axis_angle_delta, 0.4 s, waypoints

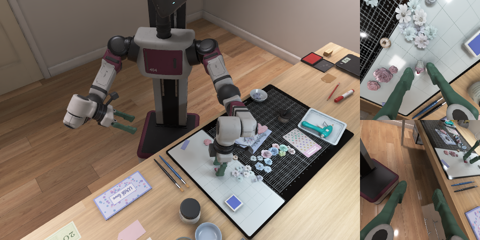R 451 -83 61, -20 76 -62, 93 34 12, 60. L 599 269 32, 2 -1 -100, 98 18 2, 30. Camera 1121 181 822, -68 -7 -73, -10 100 0

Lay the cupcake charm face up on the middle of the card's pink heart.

right position: 0.0 0.0 0.0
left position: 0.0 -0.2 -0.3; rotation: 0.07 0.01 -1.00 13.5; gripper: 3.1
